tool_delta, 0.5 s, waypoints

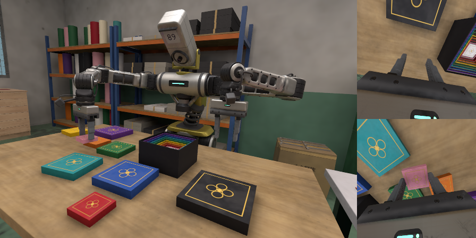R -358 215 684, 0 100 0, -81 0 59, 59. L 169 161 577, 0 100 0, -88 0 47, 51. Base. Camera 1097, 1 19 98, 100 -5 0

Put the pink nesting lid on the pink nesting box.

R414331446501500492495 L500500499 B500500500
